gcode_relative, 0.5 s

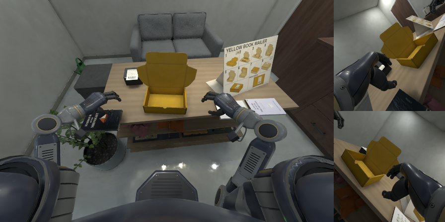R 425 -191 142, 50 28 -82, 70 42 58, 47, tips 15 16 125, 24 78 125, 7 78 125, -10 41 66, -22 39 59. L 442 256 126, 49 -33 -81, -64 50 -59, 51, tips 15 -14 124, 23 -80 125, 6 -80 125, -10 -40 66, -21 -39 60. Base. Head 0 54. Camera 103 1 552, 58 0 -81, 0 -100 0

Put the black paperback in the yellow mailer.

T1 G91 G1 X-3.0 Y-47.4 Z-15.9 A1.8 B-3.8 C-6.4 S47.8
T2 G91 G1 X-29.1 Y30.5 Z-14.8 A-2.7 B-4.7 C11.2 S51.5
